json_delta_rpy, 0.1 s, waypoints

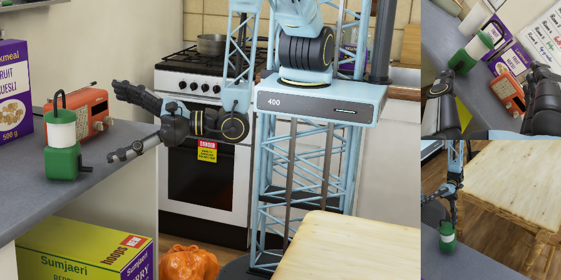R 572 -336 122, 34 -94 -3, -65 -26 71, 152, tips 0 -92 176, 30 90 178, 0 90 178, -30 90 178. Camera 1741 360 555, -88 -34 -33, -37 93 3

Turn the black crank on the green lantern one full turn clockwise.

{"arm": {"position": {"x": -6.6, "y": -15.5, "z": -6.9}, "rotation": {"roll": -3.1, "pitch": 5.6, "yaw": 6.4}, "thumb": {"thumb_x": 0.0, "thumb_y": 0.1, "thumb_z": 0.1}, "index": {"index_x": 0.0, "index_y": -0.2, "index_z": 0.1}, "middle": {"middle_x": 0.0, "middle_y": -0.2, "middle_z": 0.1}, "ring": {"ring_x": 0.0, "ring_y": -0.2, "ring_z": 0.1}}}
